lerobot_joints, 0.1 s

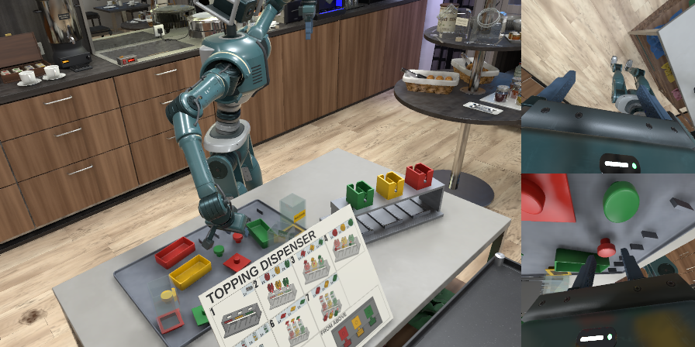R joints 64 100 -117 60 -28 77 34, 158 -625 44, 10 56 -82, -98 18 0, 45. L joints 157 65 -117 116 -50 110 -128, 300 291 430, 0 0 -100, 0 -100 0, 110. Torso joints 496. Base. Camera 457 -1595 831, -19 84 -50, 98 18 -6
{"right_j1.pos": 64.5, "right_j2.pos": 99.9, "right_j3.pos": -117.1, "right_j4.pos": 59.7, "right_j5.pos": -28.3, "right_j6.pos": 77.3, "right_j7.pos": 33.6, "right_grip.pos": 41, "left_j1.pos": 157.1, "left_j2.pos": 64.5, "left_j3.pos": -116.8, "left_j4.pos": 116.0, "left_j5.pos": -50.1, "left_j6.pos": 109.6, "left_j7.pos": -128.0, "left_grip.pos": 100, "t1.pos": 495.9, "forward.pos": 0.0, "left.pos": 0.0, "turn_left.pos": 0.0}

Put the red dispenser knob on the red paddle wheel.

{"right_j1.pos": 63.8, "right_j2.pos": 97.5, "right_j3.pos": -120.4, "right_j4.pos": 57.7, "right_j5.pos": -24.6, "right_j6.pos": 76.0, "right_j7.pos": 31.1, "right_grip.pos": 41, "left_j1.pos": 157.1, "left_j2.pos": 64.6, "left_j3.pos": -116.8, "left_j4.pos": 116.1, "left_j5.pos": -50.1, "left_j6.pos": 109.6, "left_j7.pos": -128.0, "left_grip.pos": 100, "t1.pos": 496.0, "forward.pos": 0.1, "left.pos": 0.0, "turn_left.pos": 0.0}
